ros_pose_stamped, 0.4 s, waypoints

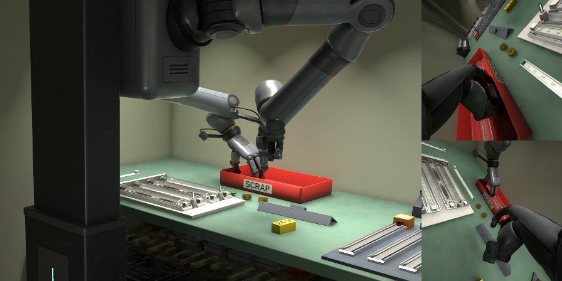R 412 -110 995, -1 0 -100, 87 49 0, 19, tips 17 22 107, 26 71 109, 6 44 74, -13 40 67. L 645 123 893, 20 -1 -98, 3 100 -1, 54, tips 16 -11 123, 27 -82 125, 6 -82 124, -14 -43 56. Base. Camera -890 -1034 1331, 75 64 -16, 65 -76 2
right_pose: {position: {x: 0.4118, y: -0.1097, z: 0.9954}, orientation: {x: -0.503, y: -0.864, z: 0.000, w: 0.003}}
right_gripper: {position: 0.0194}
right_thumb: {thumb_x: 0.0174, thumb_y: 0.0216, thumb_z: 0.1073}
right_index: {index_x: 0.0262, index_y: 0.0715, index_z: 0.1088}
right_middle: {middle_x: 0.0056, middle_y: 0.0436, middle_z: 0.0744}
right_ring: {ring_x: -0.0131, ring_y: 0.0399, ring_z: 0.0666}
left_pose: {position: {x: 0.6446, y: 0.1227, z: 0.8935}, orientation: {x: 0.014, y: 0.995, z: -0.006, w: 0.100}}
left_gripper: {position: 0.0539}
left_thumb: {thumb_x: 0.0159, thumb_y: -0.0114, thumb_z: 0.1234}
left_index: {index_x: 0.0267, index_y: -0.0818, index_z: 0.1248}
left_middle: {middle_x: 0.0056, middle_y: -0.0819, middle_z: 0.1243}
left_ring: {ring_x: -0.0136, ring_y: -0.0432, ring_z: 0.0565}
base: {forward: 0.0000, left: 0.0000, turn_left: 0.000}

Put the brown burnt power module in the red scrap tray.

right_pose: {position: {x: 0.4129, y: -0.1095, z: 0.9952}, orientation: {x: -0.503, y: -0.864, z: 0.001, w: 0.003}}
right_thumb: {thumb_x: 0.0173, thumb_y: 0.0215, thumb_z: 0.1073}
right_index: {index_x: 0.0265, index_y: 0.0718, index_z: 0.1090}
right_middle: {middle_x: 0.0056, middle_y: 0.0434, middle_z: 0.0738}
right_ring: {ring_x: -0.0132, ring_y: 0.0401, ring_z: 0.0664}
left_pose: {position: {x: 0.6446, y: 0.1242, z: 0.8898}, orientation: {x: 0.013, y: 0.995, z: -0.006, w: 0.096}}
left_gripper: {position: 0.0571}
left_thumb: {thumb_x: 0.0159, thumb_y: -0.0092, thumb_z: 0.1233}
left_index: {index_x: 0.0268, index_y: -0.0839, index_z: 0.1248}
left_middle: {middle_x: 0.0056, middle_y: -0.0841, middle_z: 0.1243}
left_ring: {ring_x: -0.0135, ring_y: -0.0433, ring_z: 0.0567}
